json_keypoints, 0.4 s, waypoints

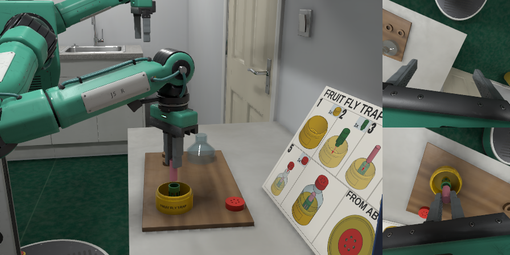R 350 -609 125, -1 0 -100, -34 94 0, 16. L 417 -82 349, 0 0 -100, 0 100 0, 110. Camera 108 -1362 461, 34 89 -31, 94 -35 0
{"right": {"points": [351.1, -609.0, 244.5, 356.3, -625.9, 124.5, 344.1, -592.1, 124.6]}, "left": {"points": [416.9, -82.2, 468.8, 416.6, -17.0, 349.0, 416.6, -147.0, 348.7]}}

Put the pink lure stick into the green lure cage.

{"right": {"points": [351.5, -609.3, 216.0, 355.0, -619.3, 96.0, 347.9, -599.7, 96.0]}, "left": {"points": [416.9, -82.1, 468.8, 416.7, -16.8, 348.9, 416.6, -146.8, 348.7]}}
